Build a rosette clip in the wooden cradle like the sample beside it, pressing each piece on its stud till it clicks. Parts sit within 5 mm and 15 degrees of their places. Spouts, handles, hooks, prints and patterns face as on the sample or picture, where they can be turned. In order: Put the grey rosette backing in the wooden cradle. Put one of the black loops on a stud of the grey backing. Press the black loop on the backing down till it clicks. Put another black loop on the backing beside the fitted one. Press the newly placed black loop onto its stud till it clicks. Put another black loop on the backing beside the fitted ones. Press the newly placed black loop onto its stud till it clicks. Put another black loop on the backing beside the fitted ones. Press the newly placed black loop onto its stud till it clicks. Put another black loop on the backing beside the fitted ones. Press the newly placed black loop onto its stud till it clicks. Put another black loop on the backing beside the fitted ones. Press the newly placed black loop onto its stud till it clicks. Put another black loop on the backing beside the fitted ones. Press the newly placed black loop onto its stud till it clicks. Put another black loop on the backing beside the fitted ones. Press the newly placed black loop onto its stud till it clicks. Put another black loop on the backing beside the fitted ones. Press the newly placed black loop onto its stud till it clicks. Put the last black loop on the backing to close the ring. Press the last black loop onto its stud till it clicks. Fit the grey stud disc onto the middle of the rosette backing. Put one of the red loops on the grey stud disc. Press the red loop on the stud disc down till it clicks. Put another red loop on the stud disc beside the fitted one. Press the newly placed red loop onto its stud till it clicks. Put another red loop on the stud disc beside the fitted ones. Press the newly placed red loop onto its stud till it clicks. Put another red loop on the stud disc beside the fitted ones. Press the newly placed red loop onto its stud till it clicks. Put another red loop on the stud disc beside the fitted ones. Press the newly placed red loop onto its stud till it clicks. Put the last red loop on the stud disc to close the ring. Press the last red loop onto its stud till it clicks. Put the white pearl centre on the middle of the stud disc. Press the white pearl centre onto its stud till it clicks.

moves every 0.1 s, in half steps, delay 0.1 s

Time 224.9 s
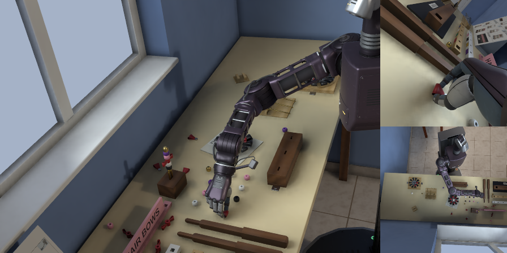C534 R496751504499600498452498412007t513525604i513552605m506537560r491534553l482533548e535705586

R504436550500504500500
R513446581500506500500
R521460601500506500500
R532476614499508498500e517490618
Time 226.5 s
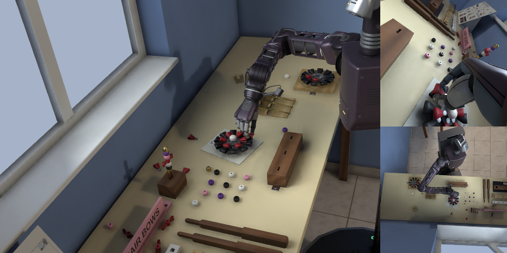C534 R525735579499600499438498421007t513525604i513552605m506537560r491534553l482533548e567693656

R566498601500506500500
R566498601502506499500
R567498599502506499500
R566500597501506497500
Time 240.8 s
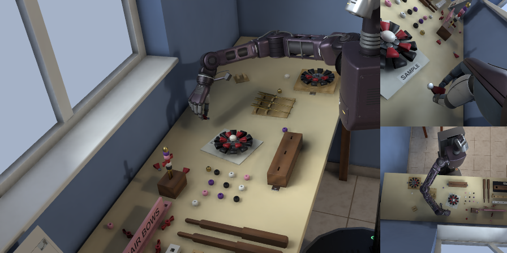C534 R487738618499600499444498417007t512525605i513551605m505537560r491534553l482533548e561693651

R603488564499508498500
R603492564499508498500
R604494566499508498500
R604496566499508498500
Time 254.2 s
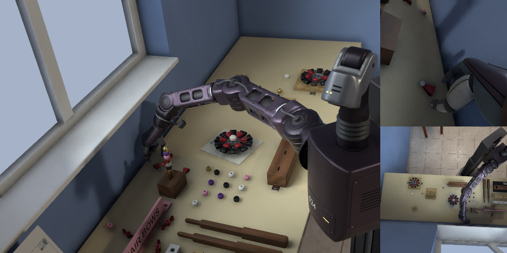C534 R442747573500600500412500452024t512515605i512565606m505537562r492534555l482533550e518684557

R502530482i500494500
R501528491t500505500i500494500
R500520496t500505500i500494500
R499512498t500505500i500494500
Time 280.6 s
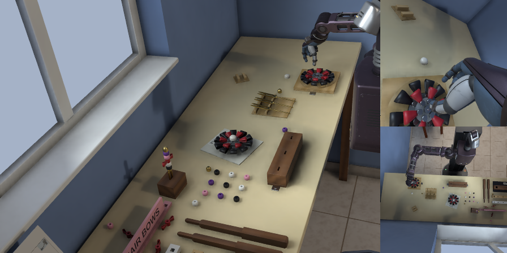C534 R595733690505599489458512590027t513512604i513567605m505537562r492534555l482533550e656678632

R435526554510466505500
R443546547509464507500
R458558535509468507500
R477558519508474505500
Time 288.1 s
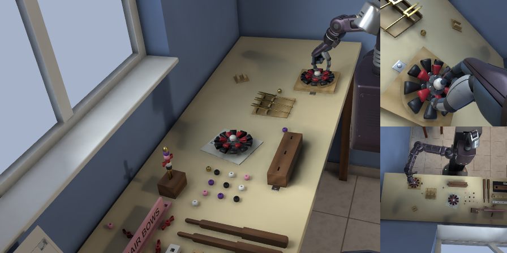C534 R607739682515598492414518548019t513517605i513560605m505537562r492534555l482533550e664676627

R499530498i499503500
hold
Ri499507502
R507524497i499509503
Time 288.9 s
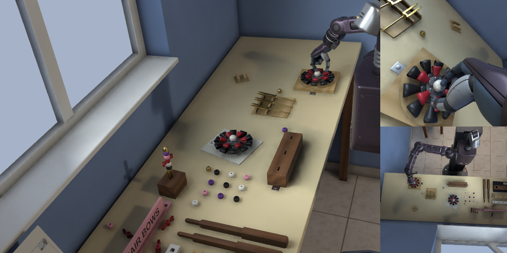C534 R607740682514599492414516548017t513517605i513557604m505537562r492534555l482533550e663676628

R509468496i500533499
R517440504505500507500i500533497
R528420511511500519500i500504499
R541424512514500525500i500490502e547500465
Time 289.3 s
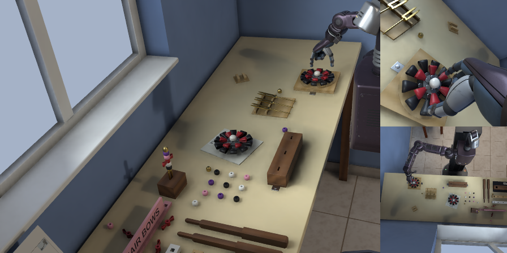C534 R609735682514599492414516548045t513504605i513588604m505537562r492534555l482533550e666675626

R542442514512500521500i500486502e536508471
R526470514507500512500
R511490507
R500498500i499499500
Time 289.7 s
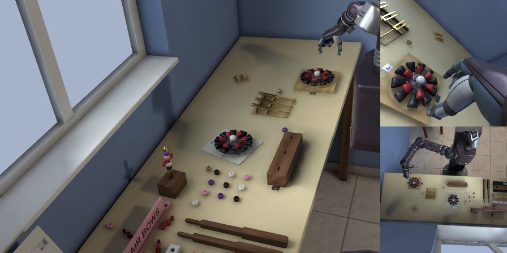C534 R616723685500600500413500548041t513503605i513576605m505537562r492534555l482533550e673676621

hold
hold
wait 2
R496502500
hold
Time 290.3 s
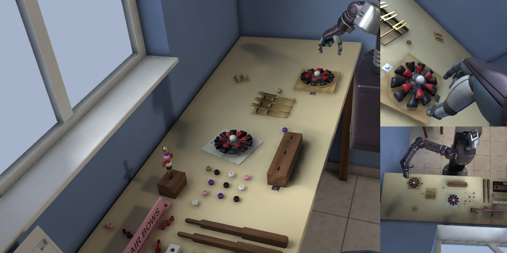C534 R616723685500600500413500548041t513503605i512576605m505537562r492534555l482533550e673676620

hold
hold
hold
hold
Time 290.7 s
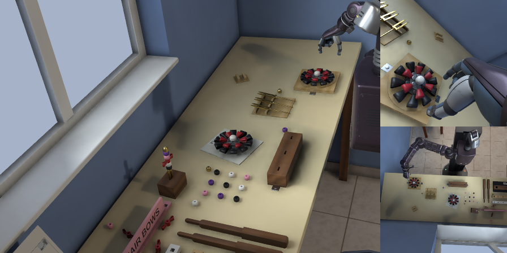C534 R616723686500600500413500548041t513503605i512576605m505537562r492534555l482533550e673676621

hold
hold
hold
hold
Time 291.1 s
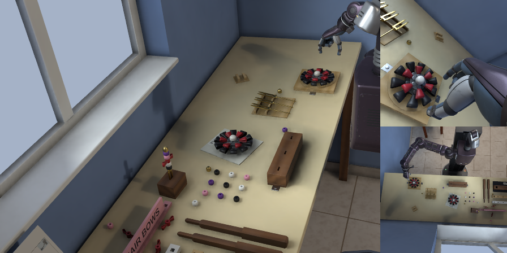C534 R616723686500600500413500548041t513503605i512576605m505537562r492534555l482533550e673676621

done
